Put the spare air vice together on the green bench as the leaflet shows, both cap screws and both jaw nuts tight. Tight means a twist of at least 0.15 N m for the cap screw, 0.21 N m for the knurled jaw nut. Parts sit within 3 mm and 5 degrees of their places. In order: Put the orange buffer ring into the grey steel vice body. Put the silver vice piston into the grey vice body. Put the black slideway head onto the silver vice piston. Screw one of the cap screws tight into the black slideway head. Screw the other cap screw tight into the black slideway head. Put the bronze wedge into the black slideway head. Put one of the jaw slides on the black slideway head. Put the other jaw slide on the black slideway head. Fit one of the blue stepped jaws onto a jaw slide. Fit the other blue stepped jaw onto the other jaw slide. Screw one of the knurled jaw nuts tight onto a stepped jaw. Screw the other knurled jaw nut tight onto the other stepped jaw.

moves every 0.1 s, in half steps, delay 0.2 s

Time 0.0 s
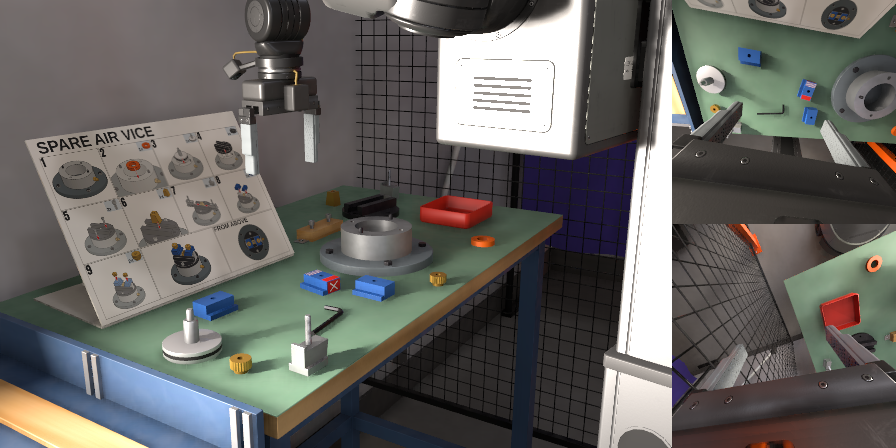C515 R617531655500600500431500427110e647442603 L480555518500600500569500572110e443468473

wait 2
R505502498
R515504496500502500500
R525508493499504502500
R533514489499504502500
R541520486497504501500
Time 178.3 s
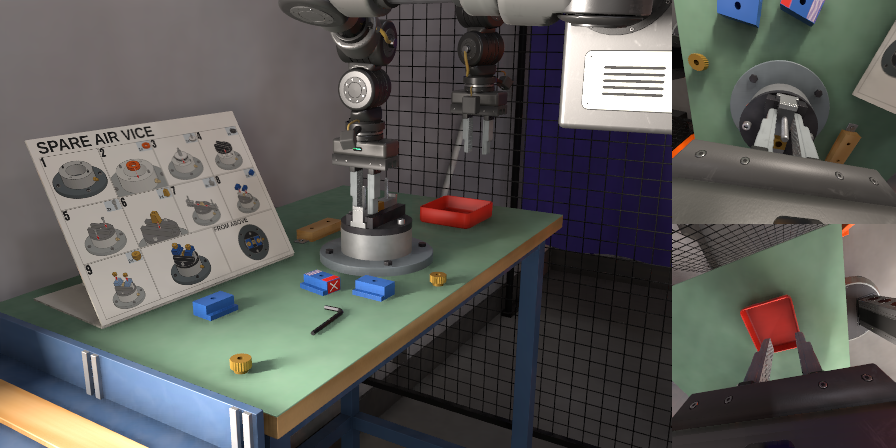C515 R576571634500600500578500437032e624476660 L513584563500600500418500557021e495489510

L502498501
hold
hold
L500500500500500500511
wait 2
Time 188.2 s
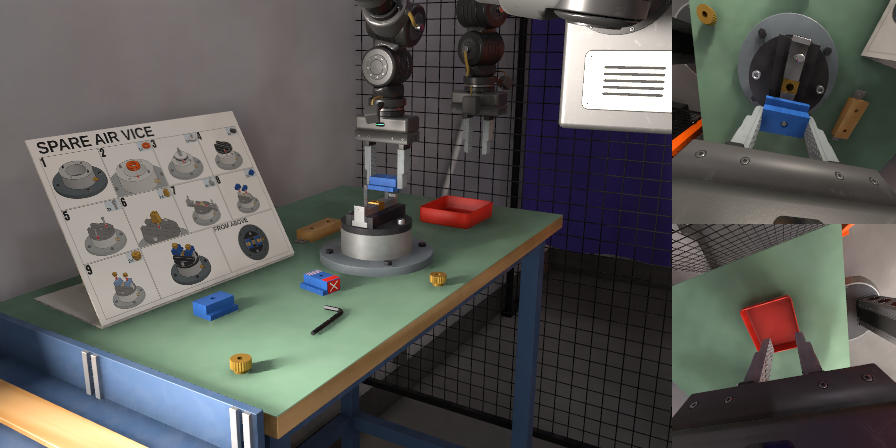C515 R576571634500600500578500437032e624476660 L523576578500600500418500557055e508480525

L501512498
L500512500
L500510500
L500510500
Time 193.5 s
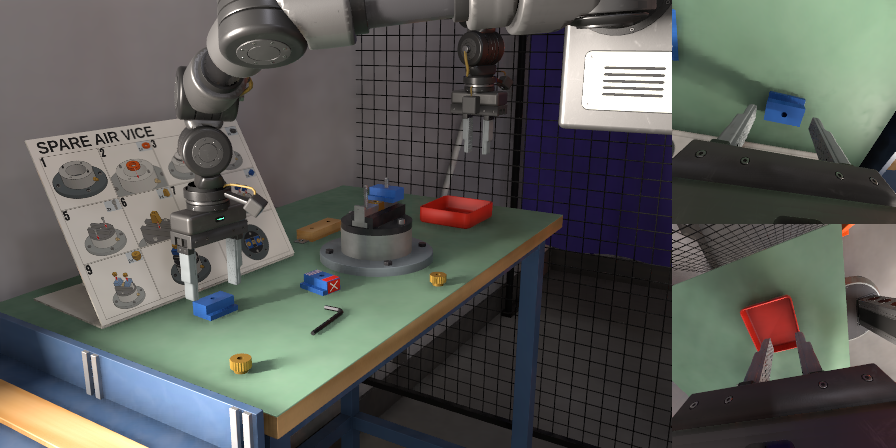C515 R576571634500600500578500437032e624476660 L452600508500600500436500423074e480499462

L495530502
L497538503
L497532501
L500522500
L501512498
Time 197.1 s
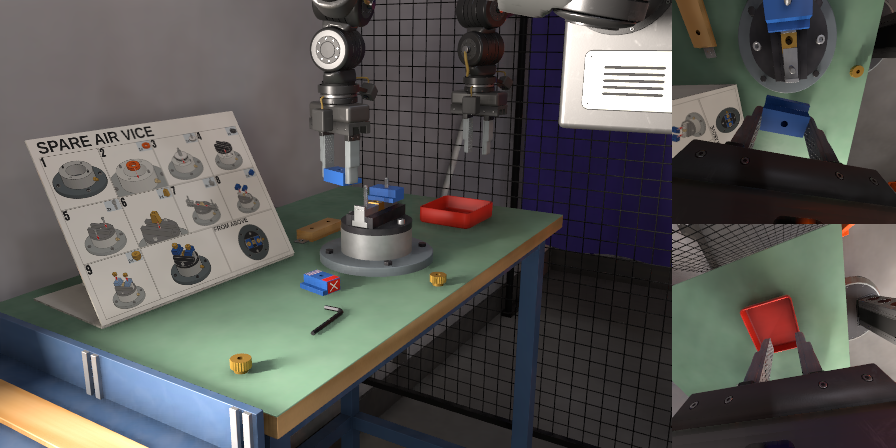C515 R576571634500600500578500437032e624476660 L503567555500600500563500422055e490475498

L542510538501470498500e523514541
L525520522501480498500
L509516509502488501500
L504508502
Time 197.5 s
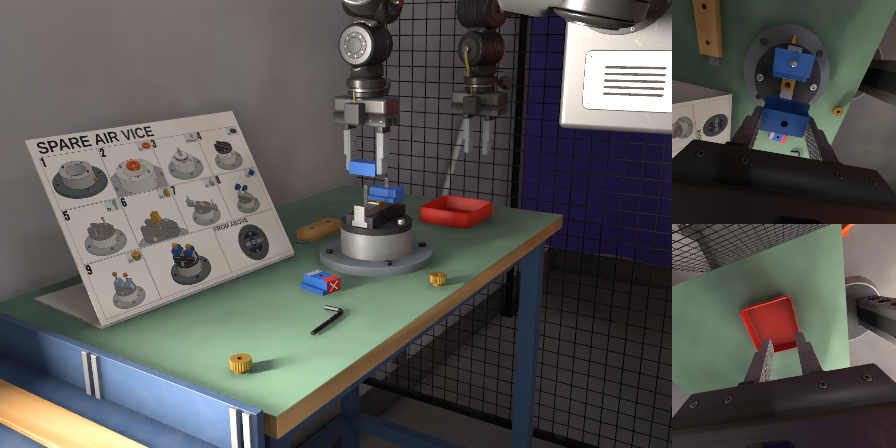C515 R576572634500600500578500437032e624476660 L514567565500600500580499440055e497474510

hold
hold
hold
hold
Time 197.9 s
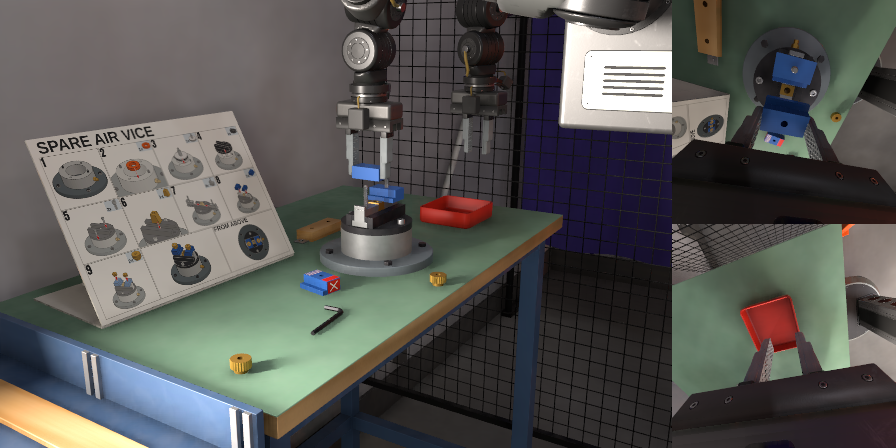C515 R576571634500600500578500437032e624476660 L515569565500600500582500443055e497476511

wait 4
L499500497
L496500494
L493500490
L494500489
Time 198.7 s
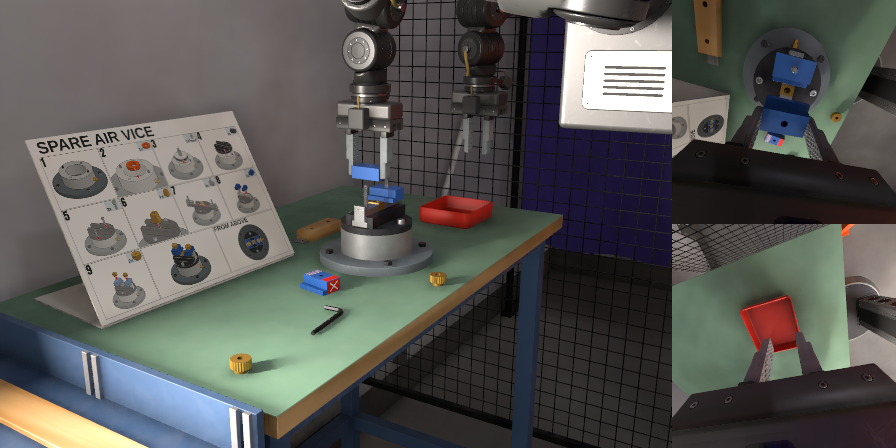C515 R576571634500600500578500437032e624476660 L515569565500600500582500443055e497476511

L494502489498500499500
L494502489
L495502491
L496504494
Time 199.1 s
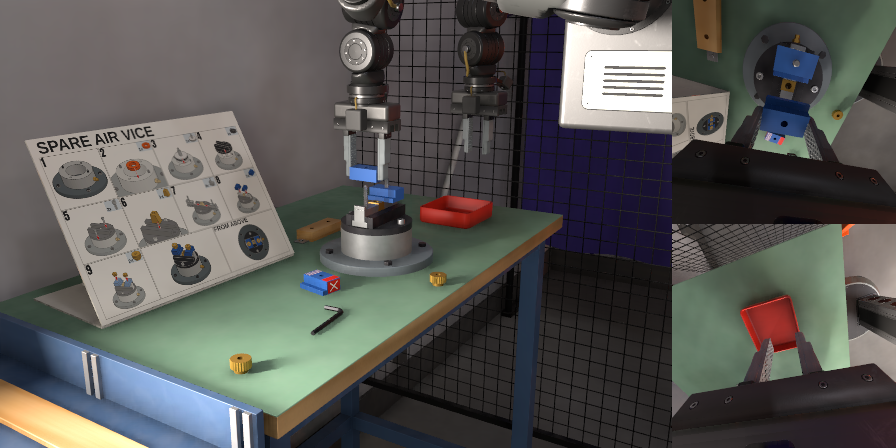C515 R576571634500600500578500437032e624476660 L513569564500600500582500443055e496476510

L499508497
L499510497
L500512500
L500512500
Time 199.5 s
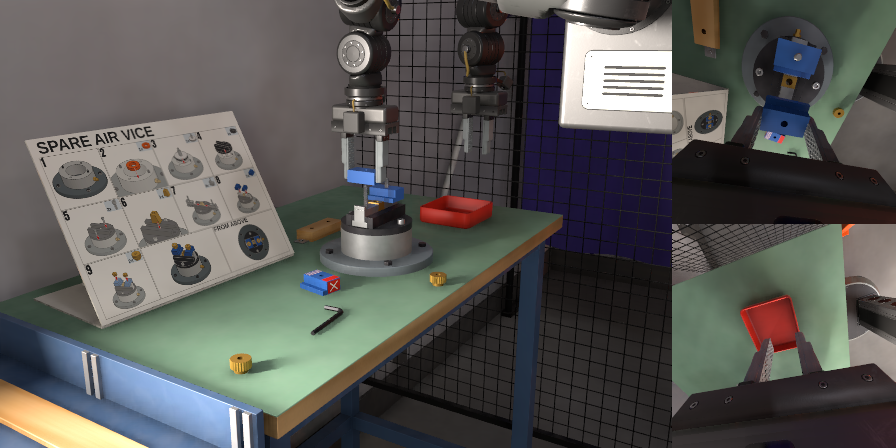C515 R576571634500600500578500437032e624476660 L513570562500600500582500443055e496477509

L502512501
L501512498
L500510500
L500510500
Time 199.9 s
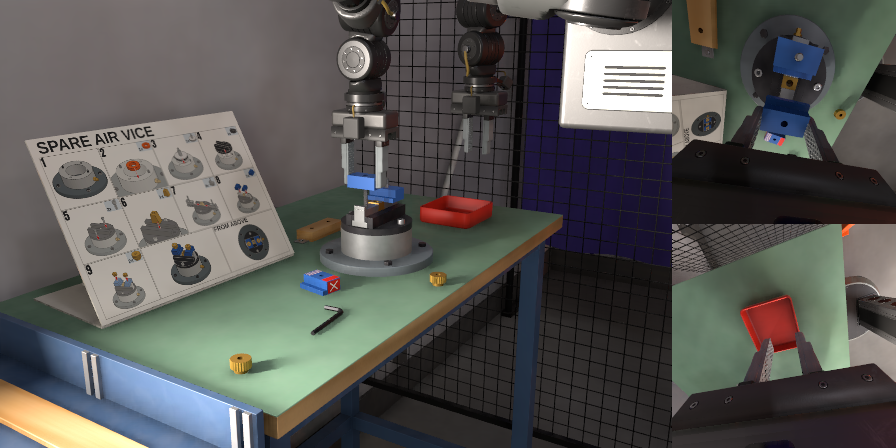C515 R576571634500600500578500437032e624476660 L513572562500600500582499443055e496479509

L500510500
L501510498
L500510500
L502512501
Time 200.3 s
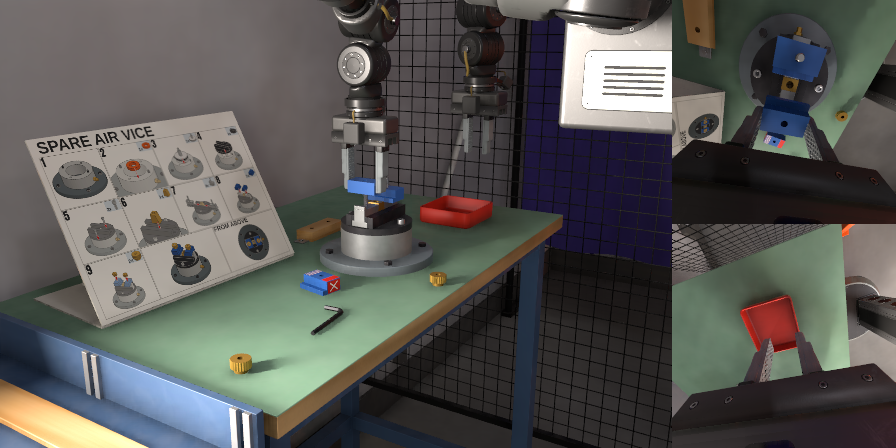C515 R576571634500600500578500437032e624476660 L513575562500600500582500443055e496480510

L502512501
L500512500
L500510500
L500510500
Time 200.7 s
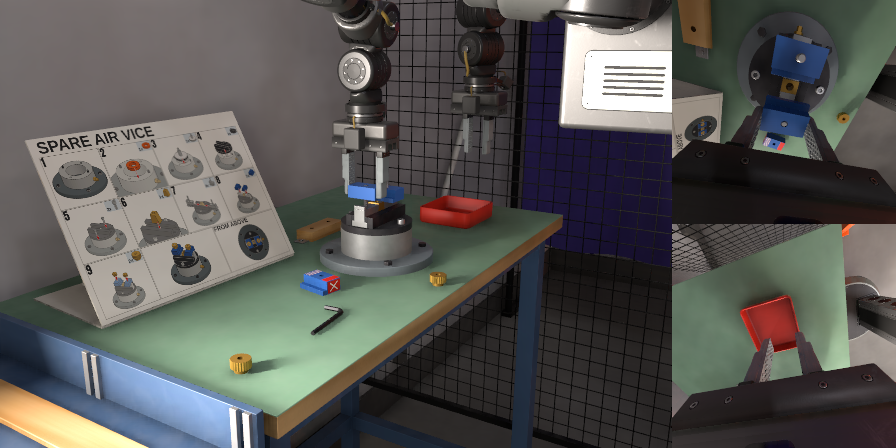C515 R576571634500600500578500437032e624476660 L513577562500600499582499443055e496482510

L501510498
L501510498
L501510498
L500510500
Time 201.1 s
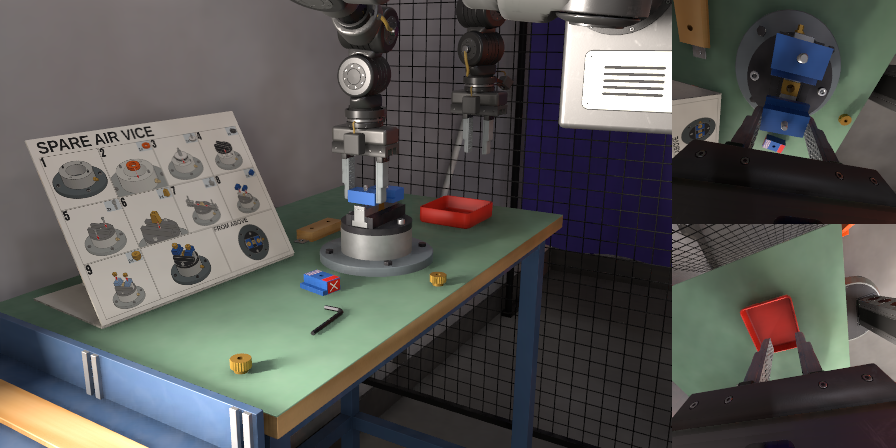C515 R576571634500600500578500437032e624476660 L513579562500600500582500443055e496484510

L500508500
hold
L500500500
hold
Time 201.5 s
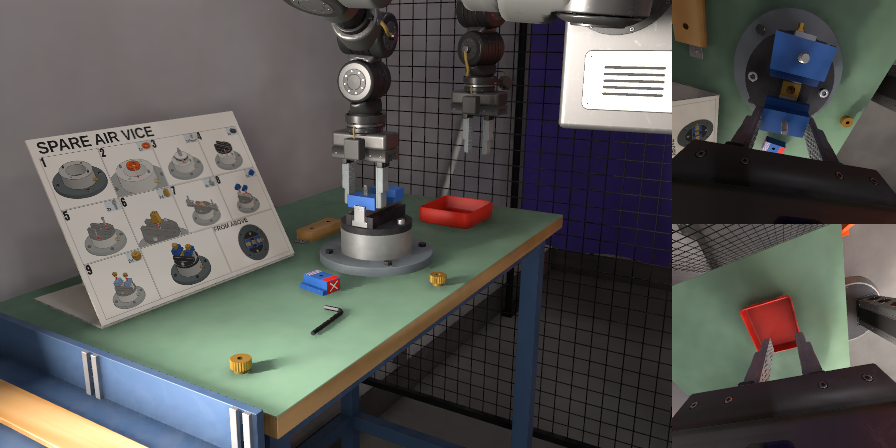C515 R576571634500600500578500437032e624476660 L513581562500600500582500443055e496485510

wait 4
L500500500500500500513
hold
hold
hold
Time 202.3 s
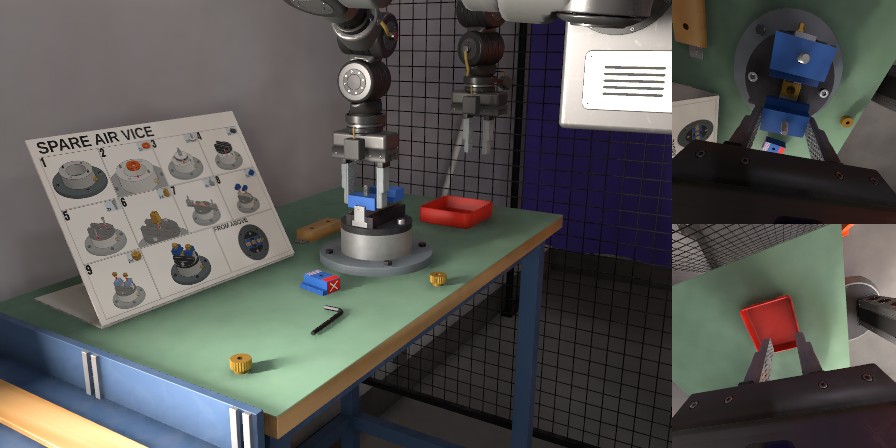C515 R576571634500600500578500437032e624476660 L513581562500600500582500443065e496485510

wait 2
L501466498
L498434495500500500478
L489416475
L478428446e480426445
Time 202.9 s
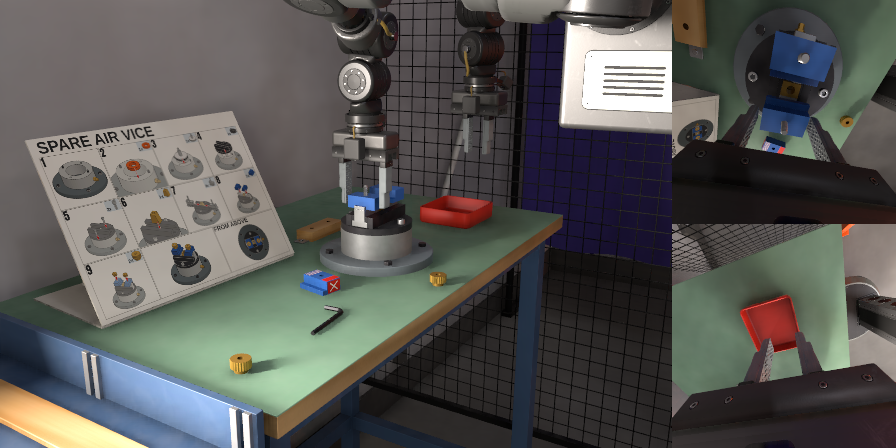C515 R576571634500600500578500437032e624476660 L513581562500600500582499443068e496484510

L467460417e469442423
L458494398e460474408
L455518390e457500400
L453524389
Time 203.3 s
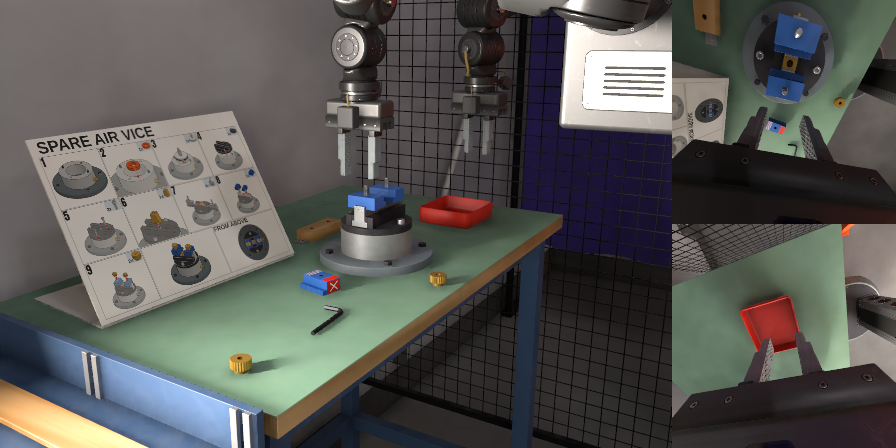C515 R576572634500600500578500437032e624476660 L510567556500600500582500443046e492472501

L455526390
L456526391
L456526391
L455526390
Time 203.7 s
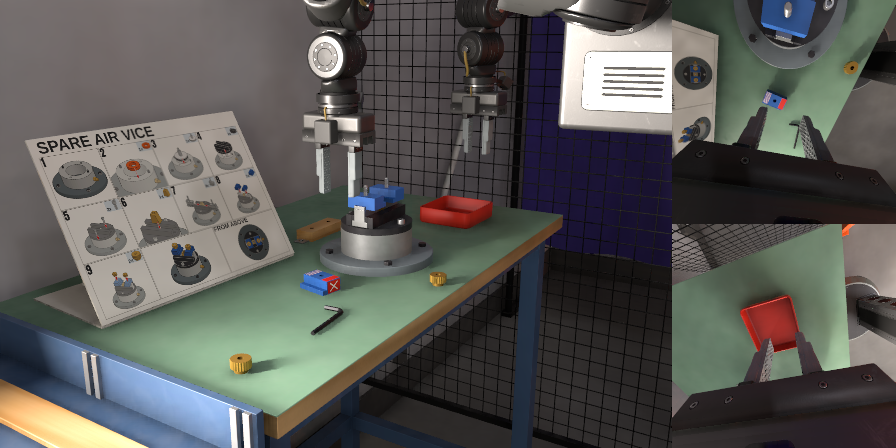C515 R576571634500600500578500437032e624476660 L500570533500600500582500443046e484473481

L453526389
L455526390
L455526390
L456526393
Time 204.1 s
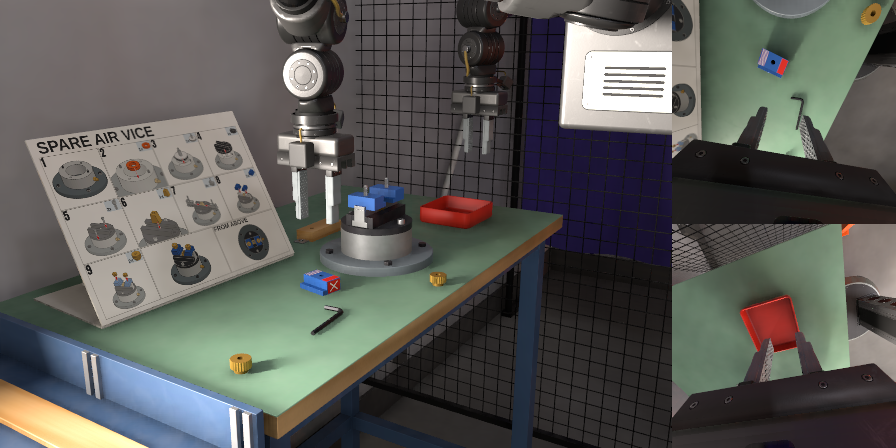C515 R576571634500600500578500437032e624476660 L491575512500600500582500443046e480477459

L455526390
L456526393
L455526390
L454528392
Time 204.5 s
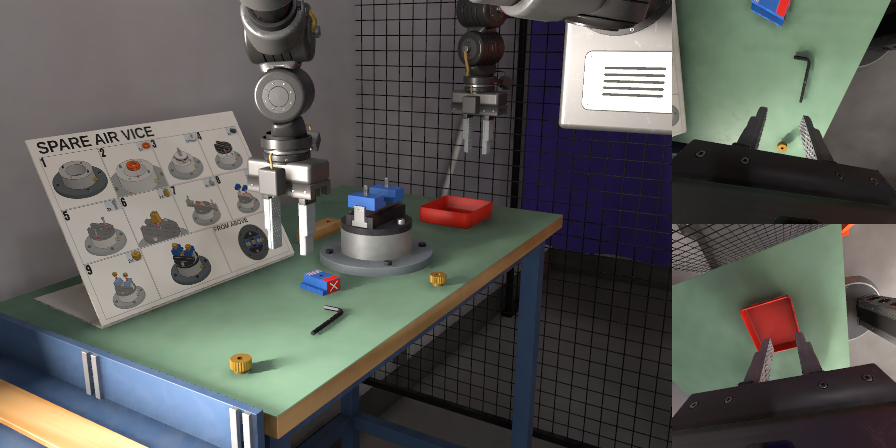C515 R576571634500600500578500437032e624476660 L482580491500600500582500443046e482481438

L455534395e533534412
L460544403e530540423
L470556425e520540454
L479566449e511534481
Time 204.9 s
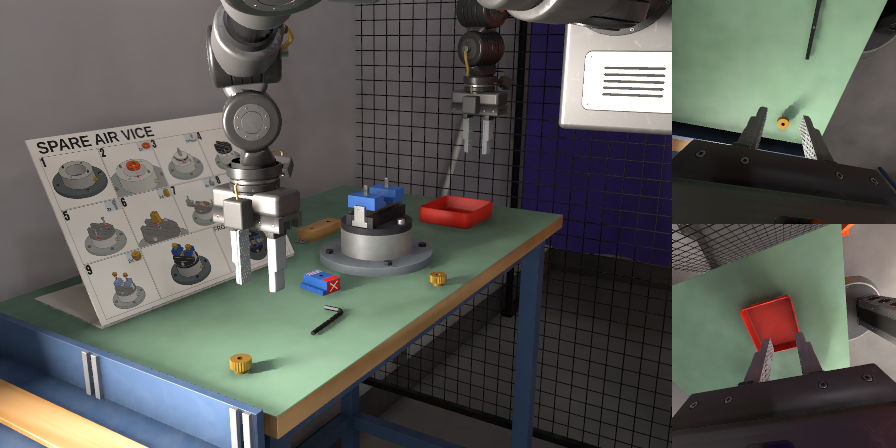C515 R576571634500600500578500437032e624476660 L474585472501600500582499443046e487486419

L489560475e500528500
L494546489e498522505
L499526497e498514505
Le498502504
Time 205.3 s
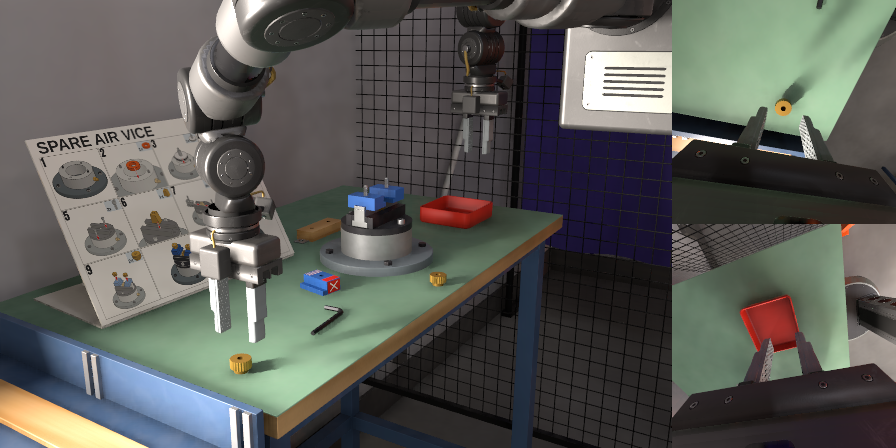C515 R576571634500600500578500437032e624476659 L468598459501600500582499443046e490493414

hold
hold
hold
hold
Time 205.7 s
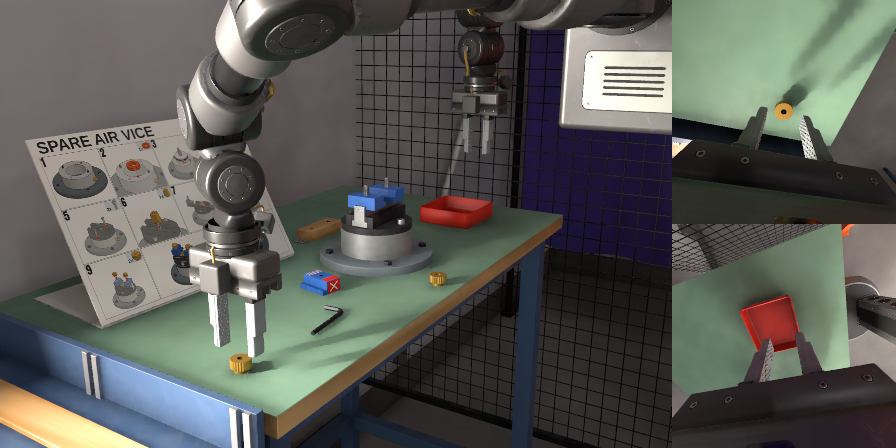C515 R576571634500600500578500437032e624476660 L468601458500600500582500443046e490495414

hold
hold
L502514501502500501500
L501526503
L501534503
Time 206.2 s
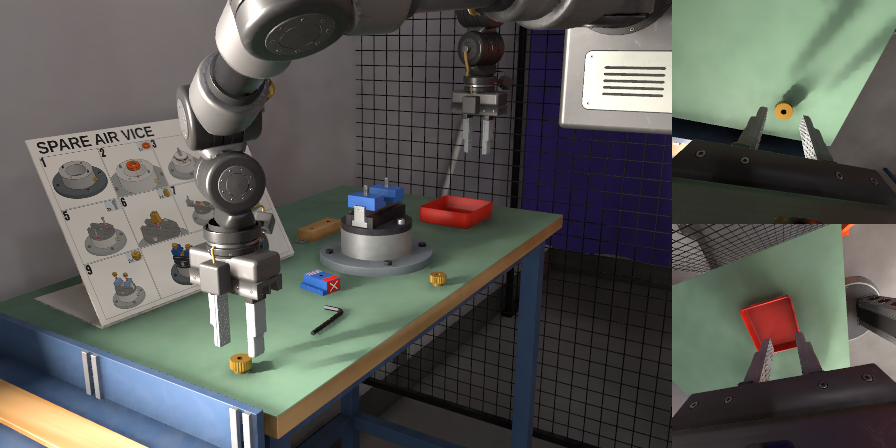C515 R576571634500600500578500437032e624476660 L468601458500600500582500443046e490495414

L499528502
L500520500
L500510500
hold
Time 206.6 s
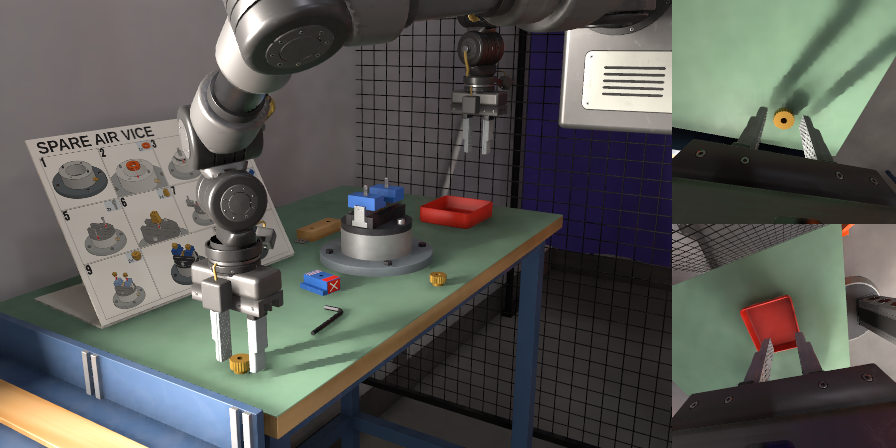C515 R576571634500600500578500437032e624476660 L468607459500600500582500443046e489498416

hold
L500500500500500500467
hold
hold
hold
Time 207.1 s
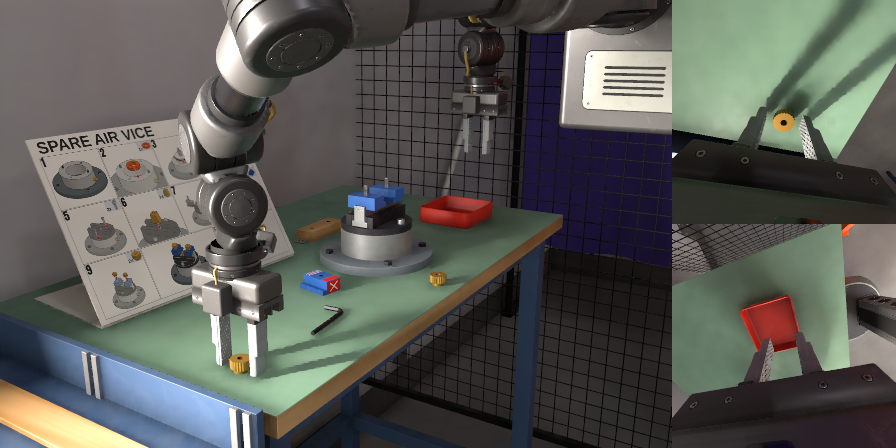C515 R576571634500600500578500437032e624476660 L468608459500600500582500443046e489498416

hold
hold
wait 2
L501466503500496500500
L504430506500490500500
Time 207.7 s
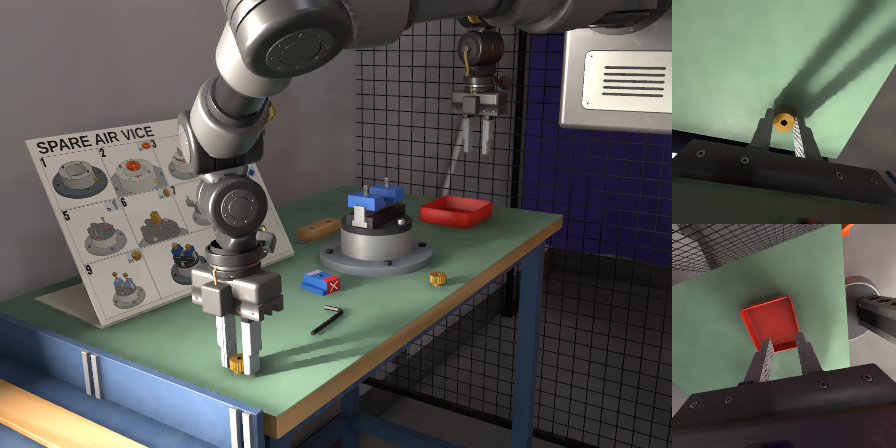C515 R576571634500600500578500437032e624476660 L468608459500600500582500443027e489498416

L514402522500484500500
L529400539500480500500
L543416565500476500500e489458524
L555438583498474499500
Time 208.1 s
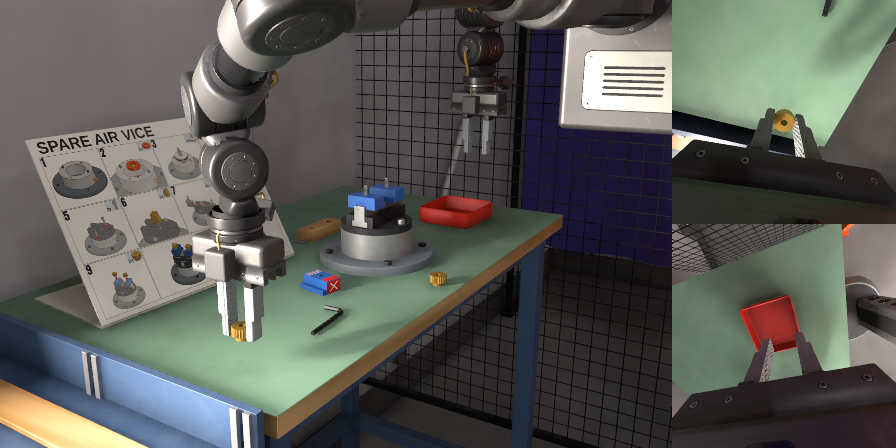C515 R576571634500600500578500437032e624476660 L470595461500600501586501449027e490494413

L564460598499474497500
L566472602501476498500
L566478604501476498500
L566478602500474500500e470486607
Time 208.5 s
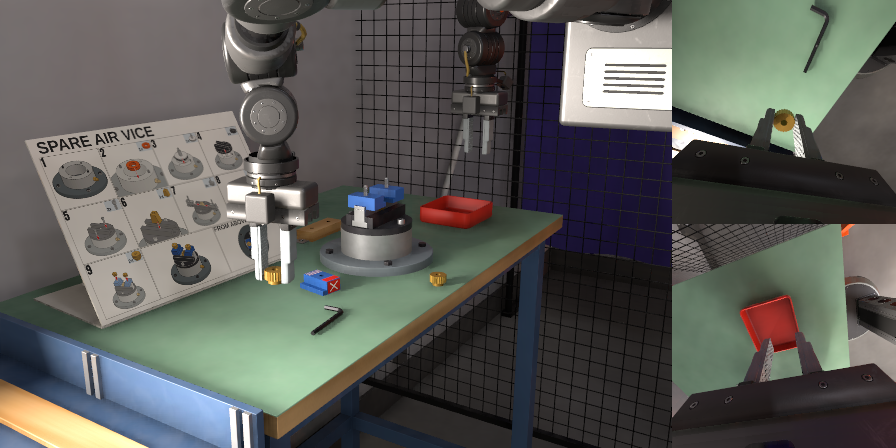C515 R576571634500600500578500437032e624476660 L480583477499600500593501464027e487487421

L566478604500474500500e474482618
L562476606500474500500e481484621
L559476609501474498500e489484624
L556478610501474498500e497482625
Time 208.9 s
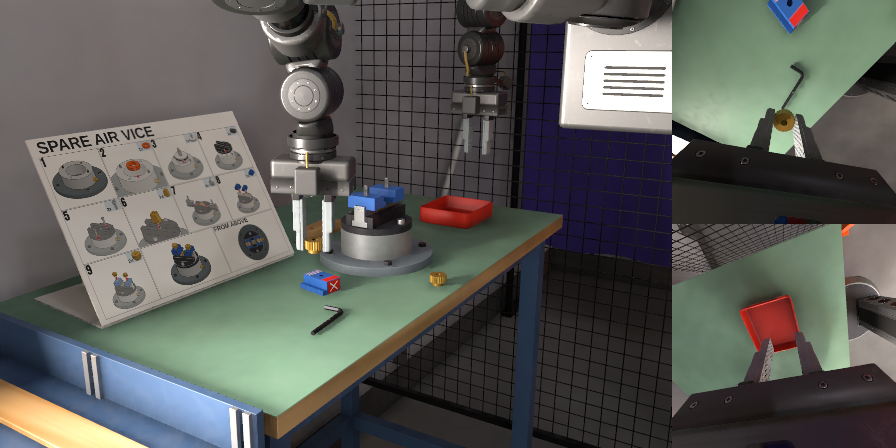C515 R576571634500600500578500437032e624476660 L492580494499600500598501478027e481485441

L552478610501476498500e509466633
L549480611500476500500e515466629
L544476613500476500500e524472624
L542476613500474500500e530486616
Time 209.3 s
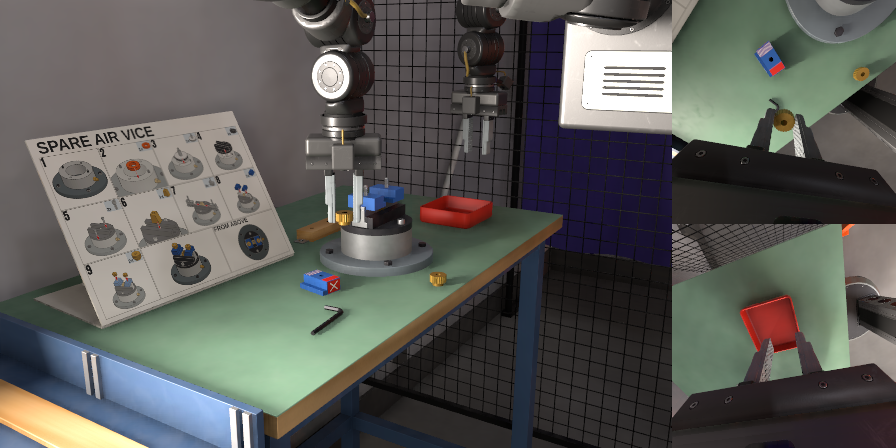C515 R576571634500600500578500437032e624476660 L504575518500600500600500497027e480481465

L537478615502474501500e534490607
L535476618502474501500e539490605
L533478618502476501500e550478605
L531476617500476500500e559470605
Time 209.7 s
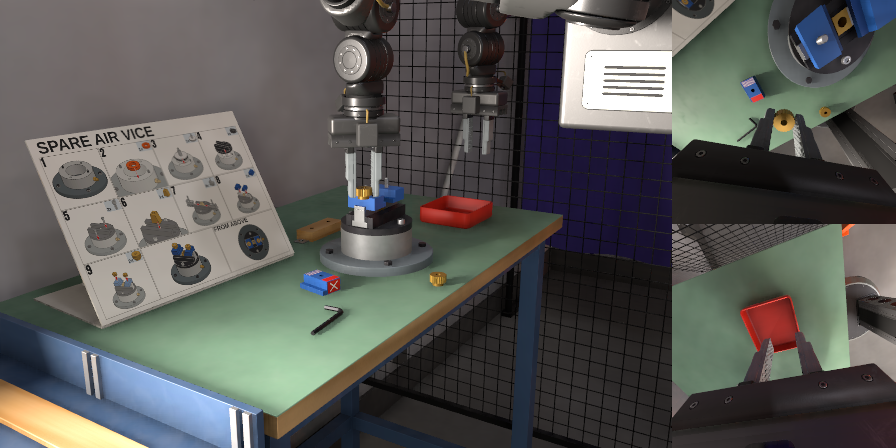C515 R576571634500600500578500437032e624476660 L512571540499600500599501515027e486477489

L530478616500476500500e562478597
L528480615502476501500e564490592
L525488605502478501500
L522498589502480501500
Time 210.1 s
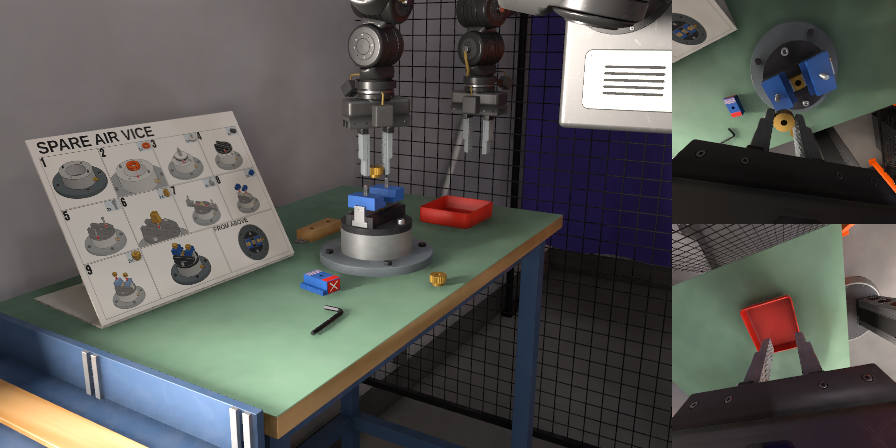C515 R576571634500600500578500437032e624476660 L518566563500600499595500531027e496473509

L515514559502486501500
L508522536502490501500
L502520514
hold
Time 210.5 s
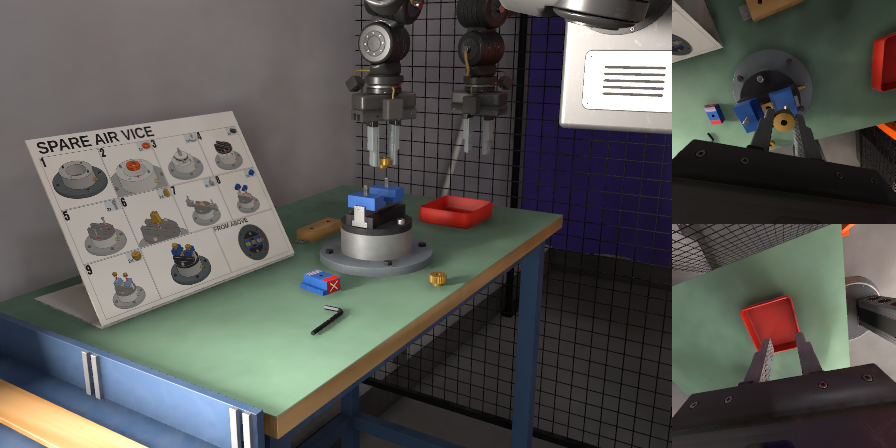C515 R576571634500600500578500437032e624476660 L522566578499600500591501541027e507475523

L500500500
hold
hold
hold
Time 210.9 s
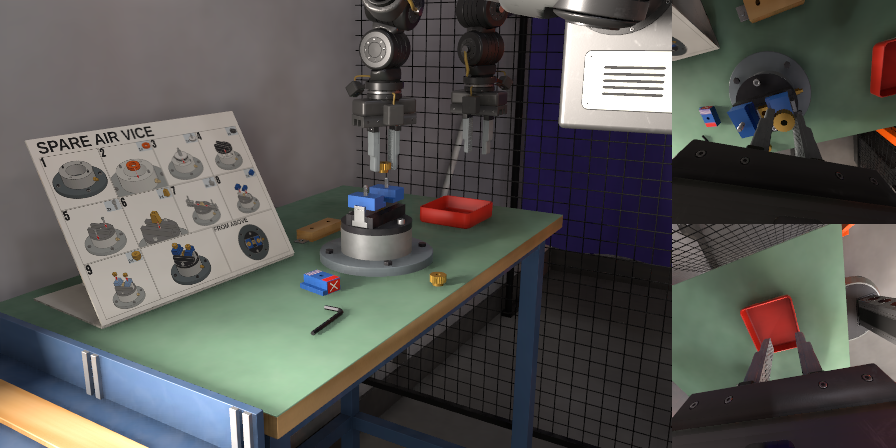C515 R576571634500600500578500437032e624476660 L522569580499600500590500543027e508477524

hold
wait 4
L501500498
L502502495
L504502491
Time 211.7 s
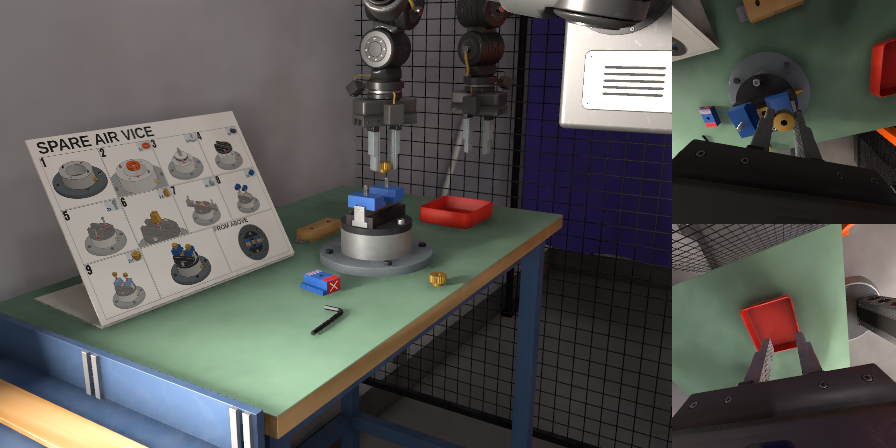C515 R576571634500600500578500437032e624476660 L522569580499600500590501543027e508477525

L505502489
L507502490499500497500
L506504492
L502506495
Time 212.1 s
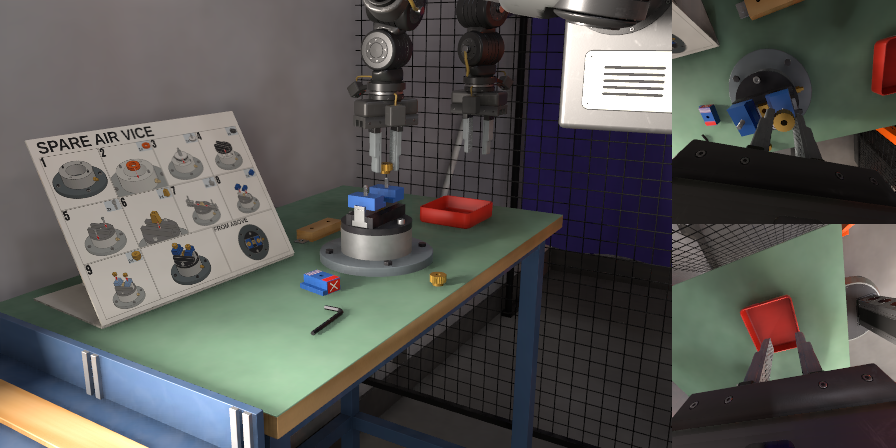C515 R576571634500600500578500437032e624476660 L523569578499600500590501543027e508477524

L501510498
L501512498
L501512498
L500510500
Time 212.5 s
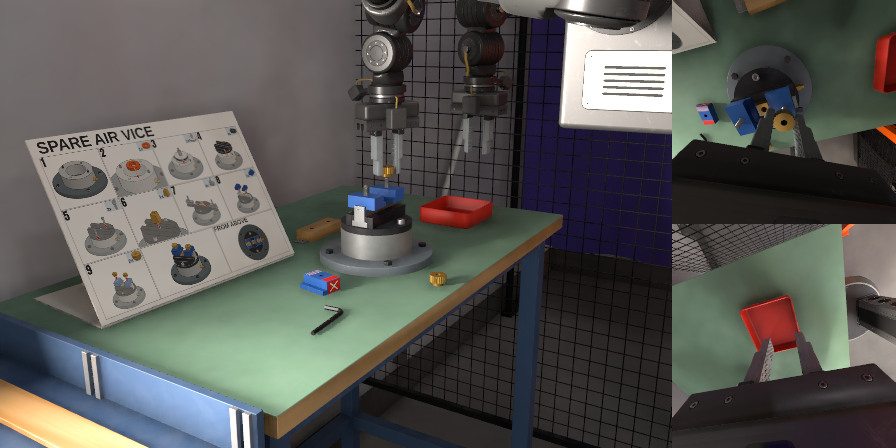C515 R576571634500600500578500437032e624476660 L523571578500600500590500543027e507478523

L501498498
hold
hold
hold
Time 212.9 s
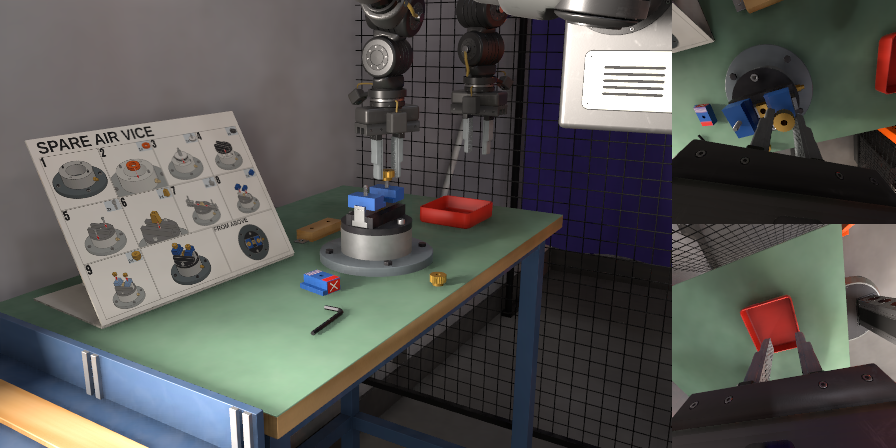C515 R576571634500600500578500437032e624476660 L524572578500600500590500543027e507479524

L500500500
hold
hold
hold
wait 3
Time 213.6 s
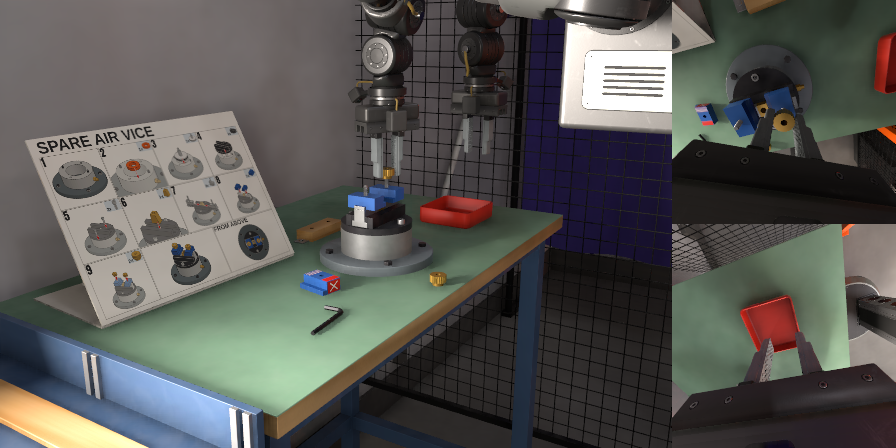C515 R576571634500600500578500437032e624476660 L524571578500600500590500543027e507479523

hold
L499498497
L499494497
L499494497502500501500
L500502500
L500510500
L500512500
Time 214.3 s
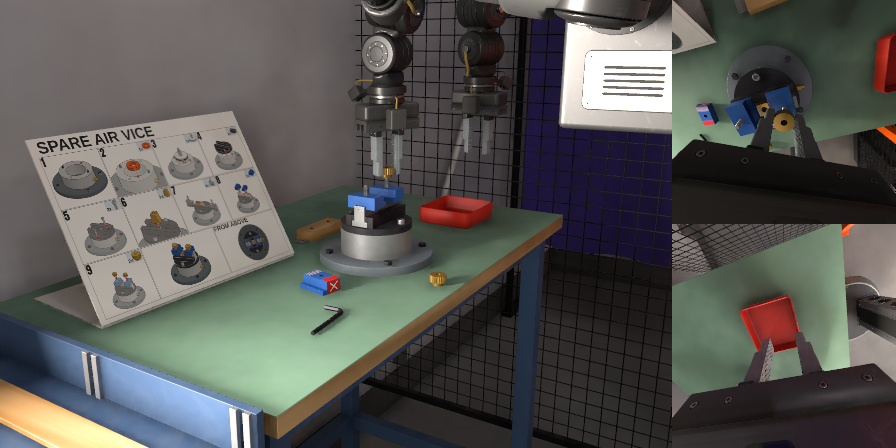C515 R576571634500600500578500437032e624476660 L523571577500600500590500543027e507478523

L500500500
hold
hold
hold
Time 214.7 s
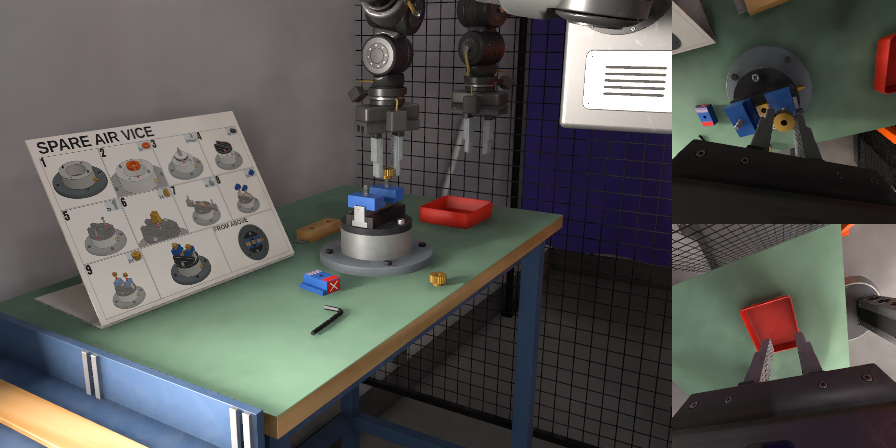C515 R576571634500600500578500437032e624476660 L523571577500600501590500543027e506479523

hold
hold
hold
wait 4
L501498498
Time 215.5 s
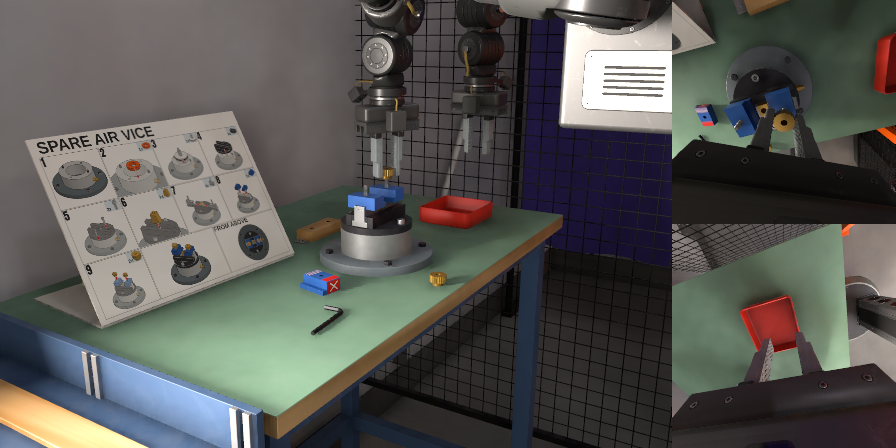C515 R576571634500600500578500437032e624476660 L523571578500600501590500543027e506479523

L501494498
L503494499498500499500
L502500501
L502508501
L500512500
L498514499
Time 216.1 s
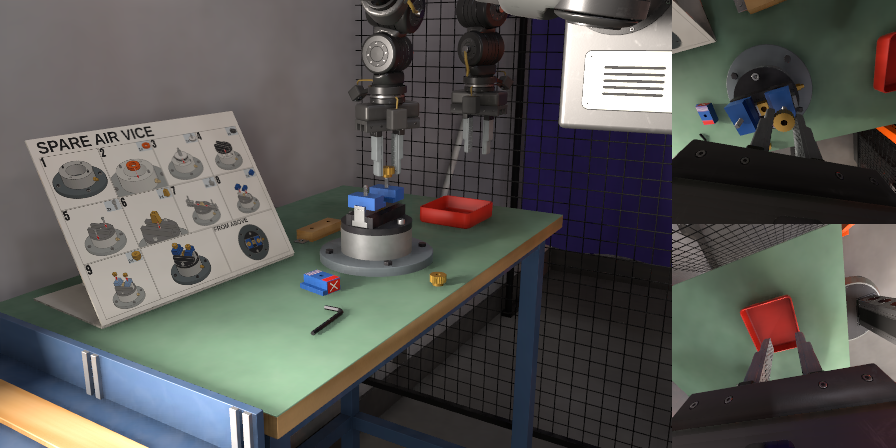C515 R576571634500600500578500437032e624476660 L524571577500600500590500543027e507479523

L500500500
hold
hold
hold
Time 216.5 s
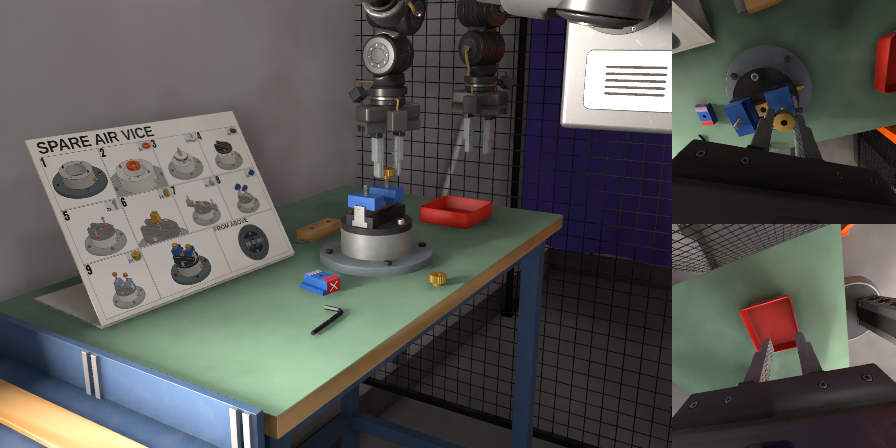C515 R576571634500600500578500437032e624476660 L524571577500600500590500543027e507479523

hold
hold
L498500499
L497500501
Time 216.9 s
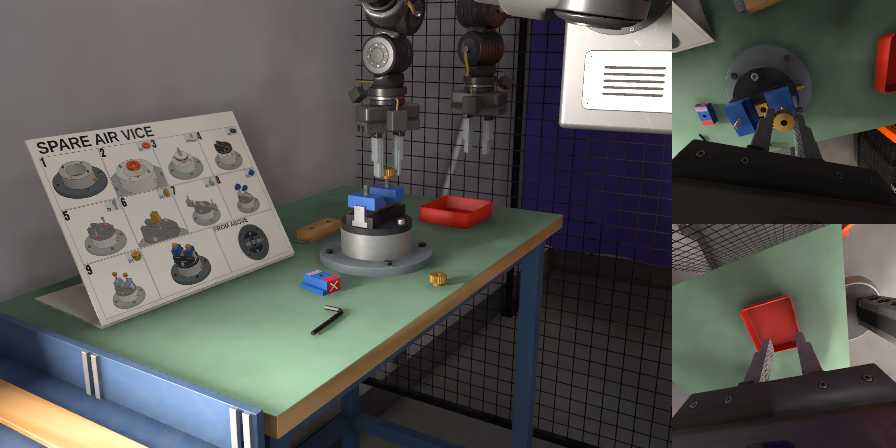C515 R576571634500600500578500437032e624476660 L524571578500600500590500543027e507479523

hold
hold
L500498500
hold
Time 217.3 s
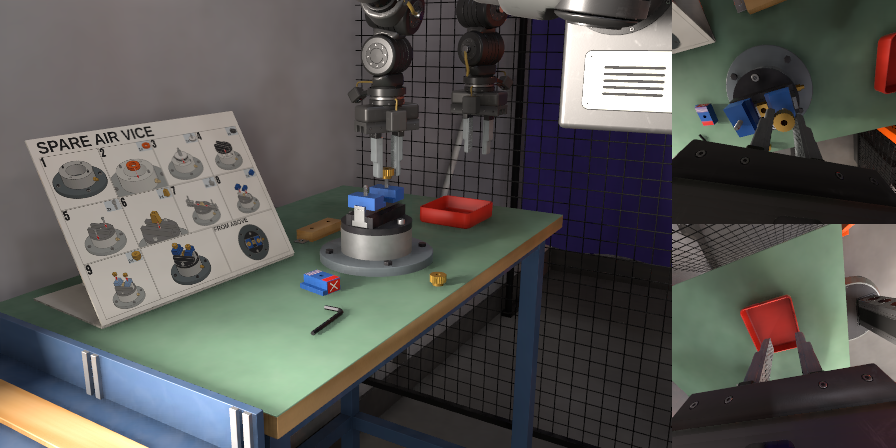C515 R576571634500600500578500437032e624476660 L523571578500600500590500543027e507479523

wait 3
L500504500
L500506500
L501510498
L501510498
L501510498
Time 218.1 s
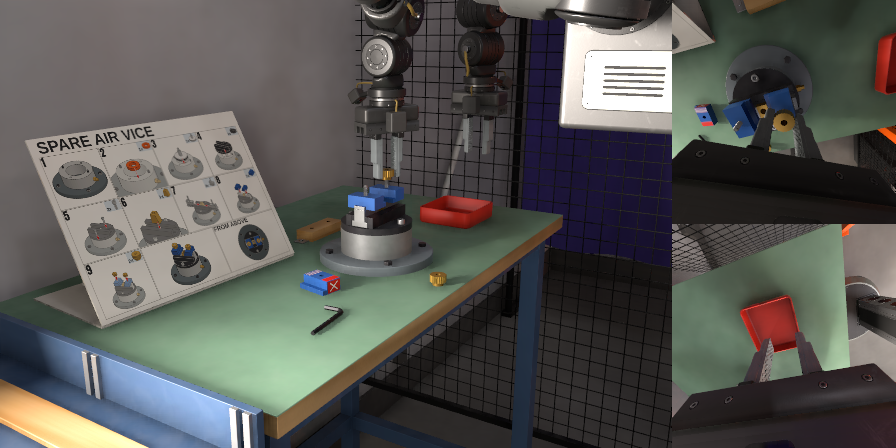C515 R576571634500600500578500437032e624476660 L523572578500600500590500543027e507480524

L500510500
L500510500
L500508500
L501504498
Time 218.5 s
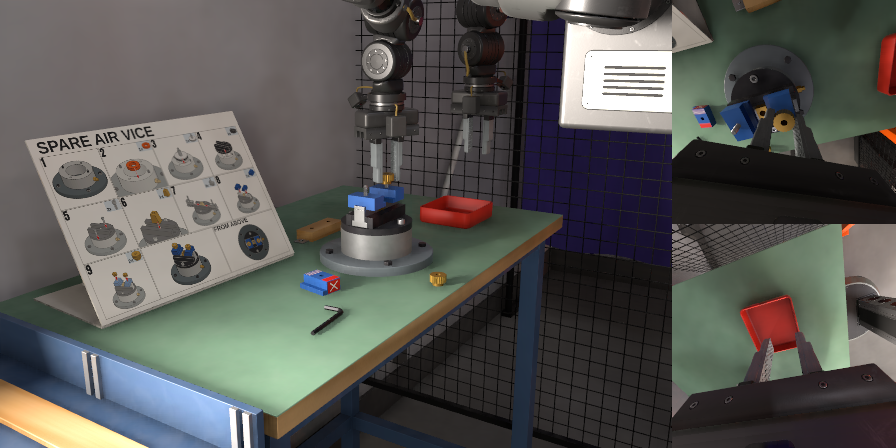C515 R576571634500600500578500437032e624476660 L523574578500600500590500543027e507481524

L500500500
hold
hold
hold
hold
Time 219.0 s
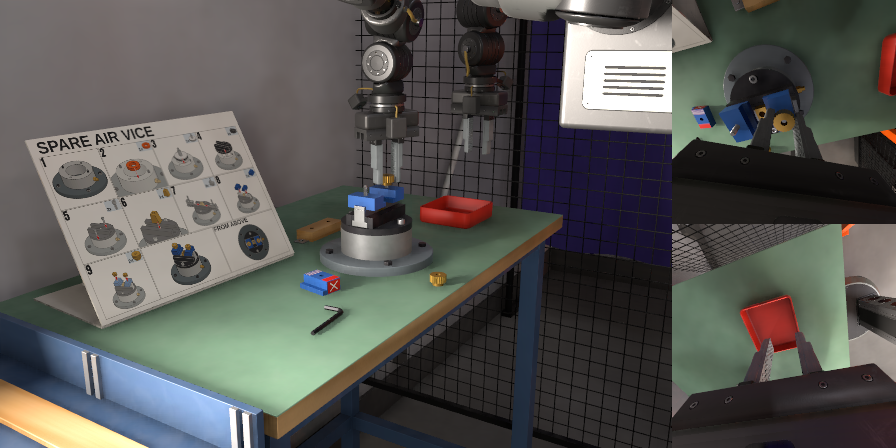C515 R576571634500600500578500437032e624476660 L523574578500600500590500543027e507482524

hold
L501500498500542500500
L501500498500586500500
L501500498500614500500
L500500500500616500500e513464506
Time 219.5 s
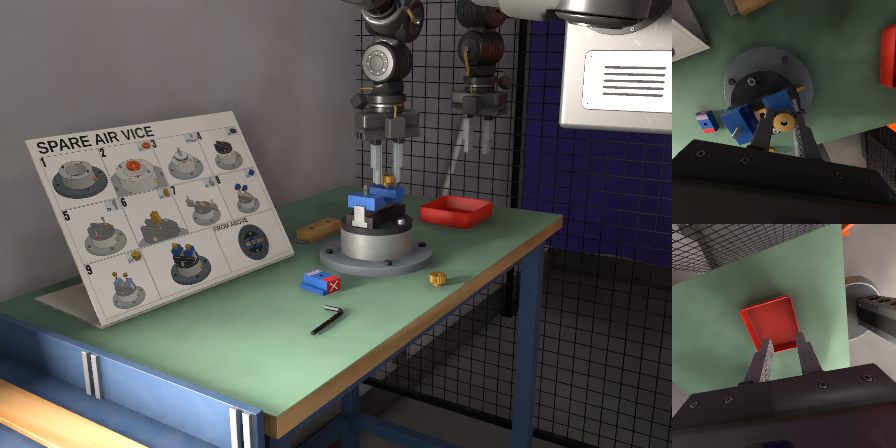C515 R576571634500600500578500437032e624476660 L523574578500600500596500528027e507481524

L501500498500616500500
L501500498500616500500
L501500498500616500500
L501500498500616500500e509484504
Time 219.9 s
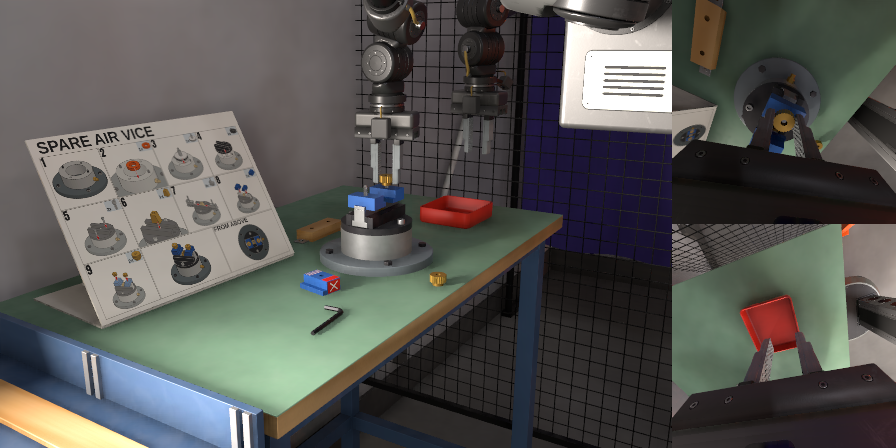C515 R576571634500600500578500437032e624476660 L523574578500600500588500453027e509475525

L501500498500616500500
L501500498500618500500e502498501
L501500498500618500500e495508498
L501500498500616500500
